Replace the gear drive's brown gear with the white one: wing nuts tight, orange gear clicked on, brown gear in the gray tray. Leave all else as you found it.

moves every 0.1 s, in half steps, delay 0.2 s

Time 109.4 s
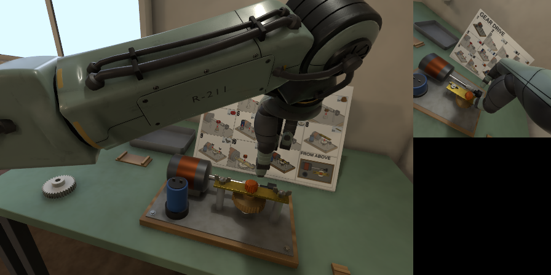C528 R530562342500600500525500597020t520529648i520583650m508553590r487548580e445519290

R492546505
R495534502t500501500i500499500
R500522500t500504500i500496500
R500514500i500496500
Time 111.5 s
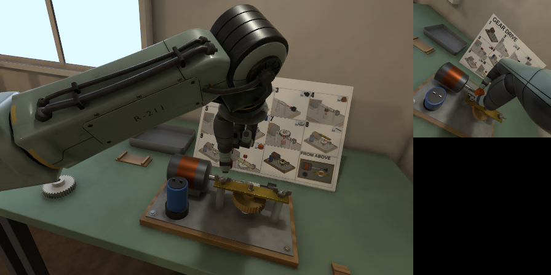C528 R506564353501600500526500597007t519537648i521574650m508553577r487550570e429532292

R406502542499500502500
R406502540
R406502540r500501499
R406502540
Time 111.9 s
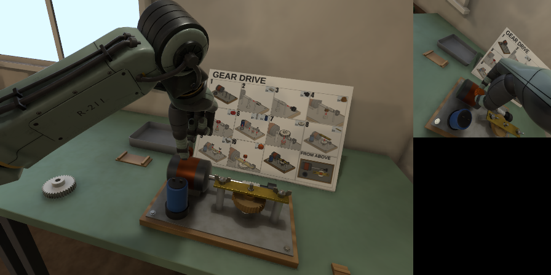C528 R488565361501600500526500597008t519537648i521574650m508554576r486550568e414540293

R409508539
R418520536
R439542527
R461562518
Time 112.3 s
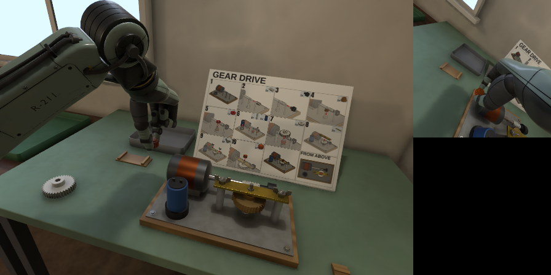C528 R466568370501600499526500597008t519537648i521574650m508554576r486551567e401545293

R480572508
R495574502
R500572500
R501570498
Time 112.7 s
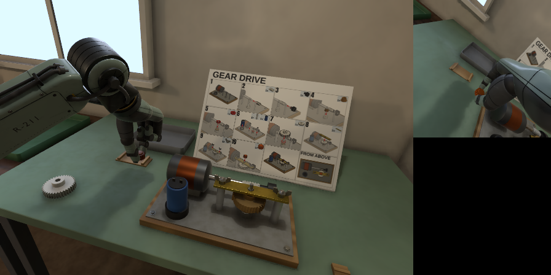C528 R462582372500600499526501597008t519537648i521574650m508554576r486551567e395547290

R501560498
R500548500t503518494i503482494
R500530500t501506498i501494498
R500514500t500499500i500501500
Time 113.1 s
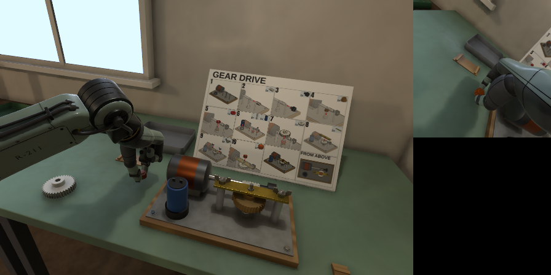C528 R462596372500600499526501597008t519537648i521574650m508554576r486551567e393548288

R500506500
hold
R498498499t500499500i500501500
R500496500t500497500i499502500
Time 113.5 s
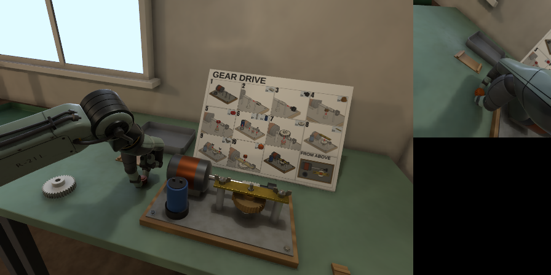C528 R462598372500600500526500597011t519535648i521576650m508554576r486551567e393548288

Rt500494500i499506500m500500502r500499503
R500498500m500497505r500498507
Rt501498500m500499508r500497508
Rm500500505r500499507
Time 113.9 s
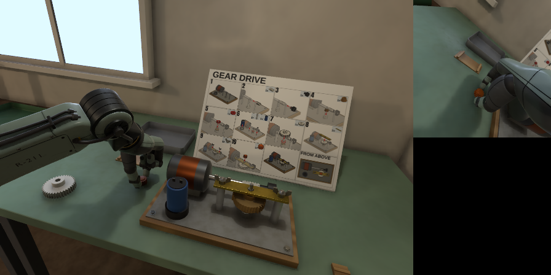C528 R462597372500600500526500597018t519530648i520582650m508553579r486550571e393548288

R500494500m500500503r500500505
R501466498m500500503
R500436500r500500502
R500416500m500500503
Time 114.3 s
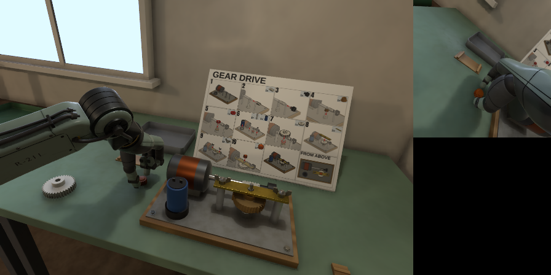C528 R462592372500600500526500597018t520530648i520583650m508552585r486549579e393548288

R503406499m499500503
R513406494501500498500
R527414484504500495500t500501500i500497500m500501502
R550438469507500488500i500498500
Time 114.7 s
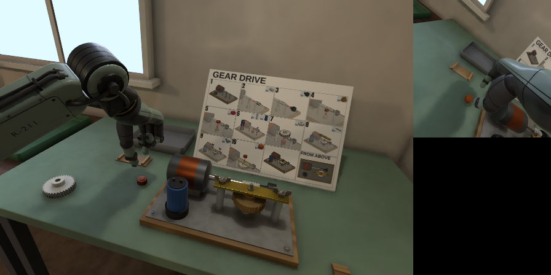C528 R464572371502600501526498597018t520530648i520583650m508552588r486549580e396546290

R571464458511500481500t500504500i501495499m500501500r500500499
R579484453512500479500t500500501i500498500m500500501r501500500
R582494451511500481500t500499500
R584498452510500485500t500505499i500494499m500500499r500500499
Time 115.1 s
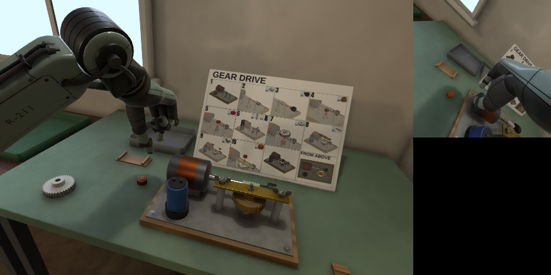C528 R480564362516598510525487596015t520532649i520580650m508552589r487549579e400546288

R584498452507500486500t500502500i500499500m499500500r499500500
R586500453503500491500
R586498453502500494500m500500501r500500501
R586500453500500500500
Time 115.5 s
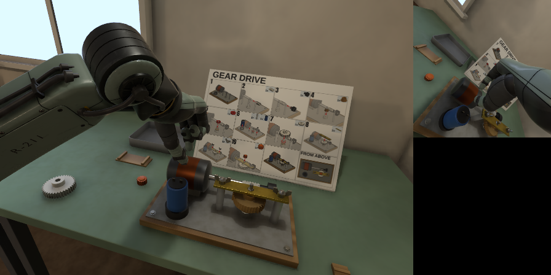C528 R500564351524596515523480595012t520533649i521578650m507552589r486549579e407544285

R588502453496502505500
R589500454492502510500
R586500457491500514500
R578502461490500515500
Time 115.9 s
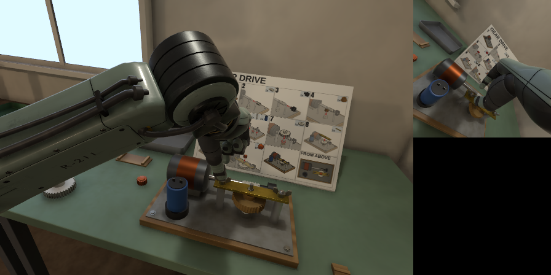C528 R520564341518598511524484596013t520533649i521578650m508552590r487549580e424537285

R573502463490500515500
R565502469491502514500
R552506474491502512500
R544510478492500510500
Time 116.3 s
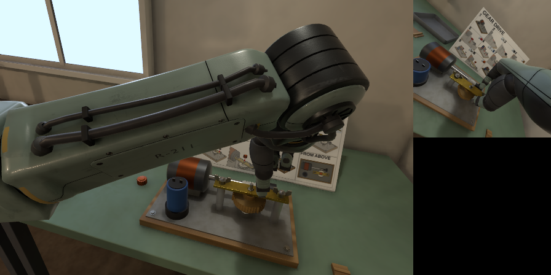C528 R534565333507600505525493596013t520533649i521578650m508552590r487549580e443522285

R542510479493500508500
R528522487494500504500
R511538493497500501500
R501530498
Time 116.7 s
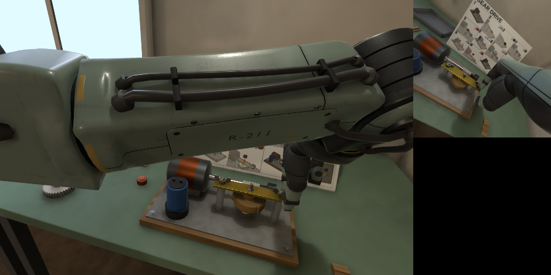C528 R542569329500600500525500597013t520533649i520578650m508552590r487549580e454510285

hold
hold
hold
R516502508
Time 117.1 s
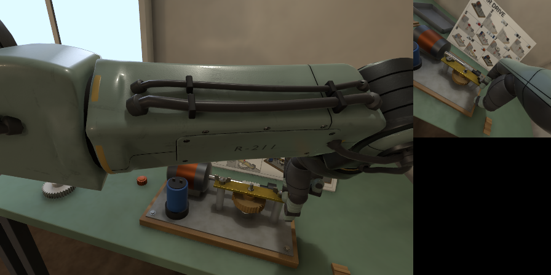C528 R542573328500600500525500597013t520533649i521578650m508552590r487549580e455509285

R530502517
R523498536
R505500551
R485500541i499504501
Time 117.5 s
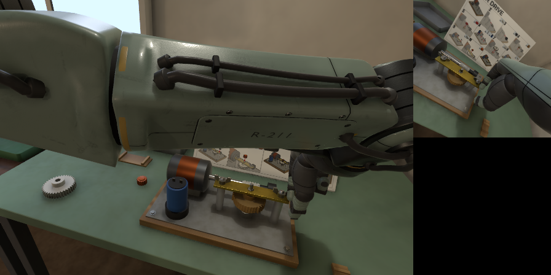C528 R546573332500600500525500597011t520533649i521575650m508552590r487549580e461500287

R470500523i499505501
R462502511
R461500496i500503500
R462500469
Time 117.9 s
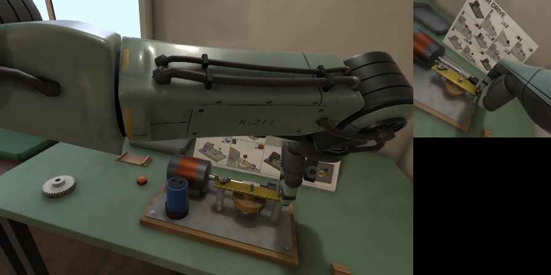C528 R541573338500600500526500597014t520533649i520581651m508552590r487549580e455508290

R480500450
R511500447i500496499
R535500462i500494499
R543500486i500494499
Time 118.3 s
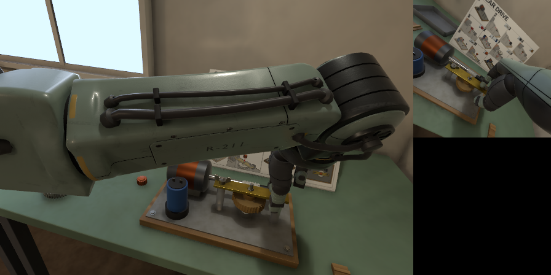C528 R538573331500600500525500597016t520533649i521584651m508552590r487549580e451514285

R541498509i500496499
R535498521i499499500
R514498537
R493498553i499503501
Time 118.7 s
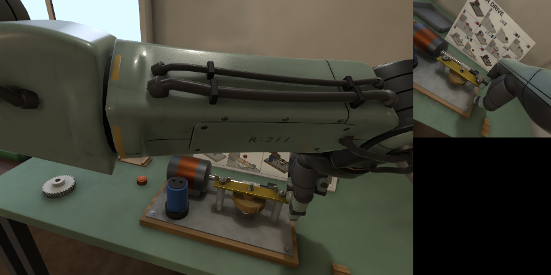C528 R546573331500600500525500597011t520533649i521575649m508552590r487549580e460500286

R476500542i499505501
R465502519
R460502504i499505501
R460500487i499503500
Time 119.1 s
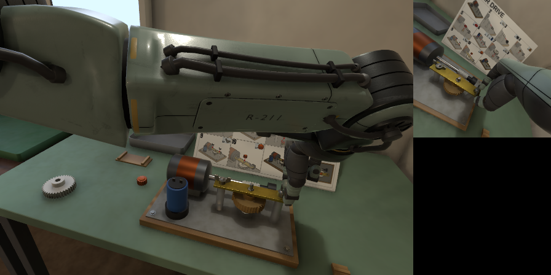C528 R543573338500600500526500597013t520533649i520578650m508552590r487549580e456506290

R467500462
R488502446
R521502450i500495499
R542500468i500493499
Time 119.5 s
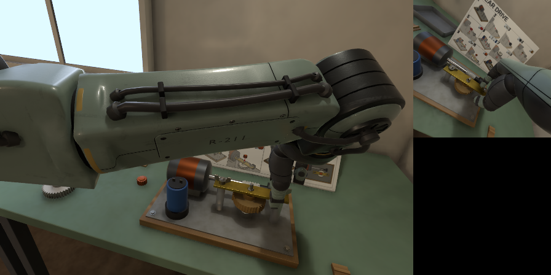C528 R537573332501600500526500597016t520533649i519585651m508552590r487549580e449515286

R544498495i500494499
R536498518i500497500
R528498527i499500500
R506498541i499502501
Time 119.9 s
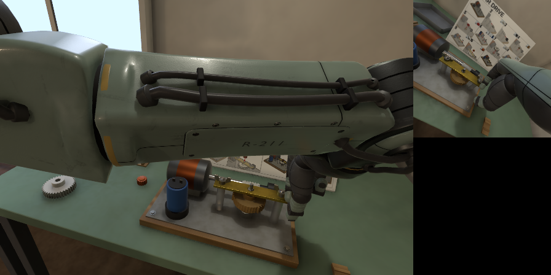C528 R546573331500600500525500597011t520533649i521574649m508552590r487549580e459503286

R483498551i499504501
R468502535i499505501
R459502513i499506501
R455502496
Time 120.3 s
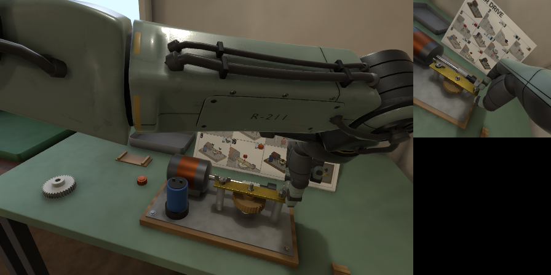C528 R544572338500600500526500597012t520533649i521576650m508552590r487549580e458504290

R463500474i499502500
R478500449
R506502449i500497499
R535500462i500493499
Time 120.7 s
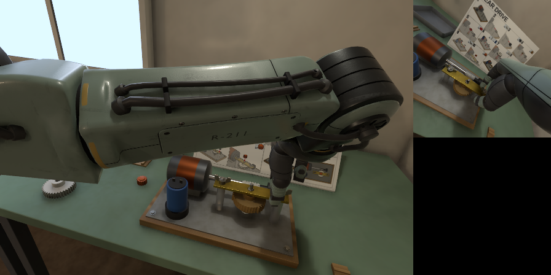C528 R537572333501600500526500597016t520533649i519585651m508552590r487549580e449515286

R547498481i500493499
R541498509
R531500526
R517498536
